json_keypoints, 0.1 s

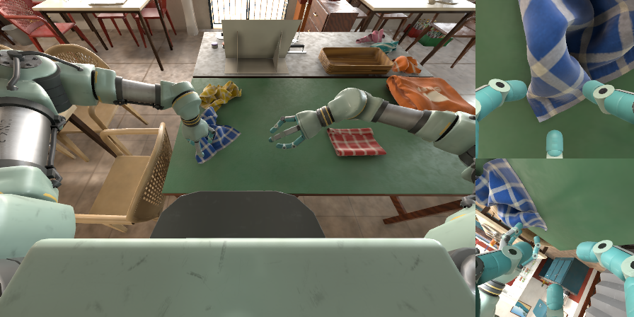R 458 -138 940, -1 78 -62, -99 -9 -11, 49, tips 0 -33 147, 28 16 147, -28 17 147. L 485 149 860, 5 -1 -100, 61 -79 4, 61, tips 0 39 146, 33 -19 147, -33 -19 146. Base. Head 0 58. Camera 95 -1 1388, 53 0 -85, 0 -100 0
{"right": {"points": [459.1, -231.7, 1014.7, 492.6, -134.4, 944.0, 424.2, -140.8, 936.6], "thumb": [0.0, -32.8, 146.7], "index": [28.0, 16.4, 147.0], "middle": [-27.8, 16.5, 147.1]}, "left": {"points": [478.7, 149.7, 979.7, 509.6, 116.7, 861.3, 459.6, 180.8, 858.4], "thumb": [0.0, 38.7, 146.4], "index": [33.4, -19.4, 146.6], "middle": [-33.5, -19.5, 146.3]}, "base": [0.0, 0.0, 0.000], "head": [-0.001, 1.012]}

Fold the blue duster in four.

{"right": {"points": [459.1, -231.8, 1014.7, 492.6, -134.4, 944.0, 424.1, -140.8, 936.6], "thumb": [0.0, -32.0, 146.6], "index": [28.0, 16.6, 146.9], "middle": [-27.8, 16.1, 147.0]}, "left": {"points": [484.2, 144.8, 969.5, 513.0, 111.5, 850.6, 466.3, 178.8, 848.7], "thumb": [0.0, 38.9, 146.4], "index": [33.7, -19.7, 146.5], "middle": [-33.8, -19.8, 146.3]}, "base": [0.0, -0.2, 0.000], "head": [-0.003, 1.010]}
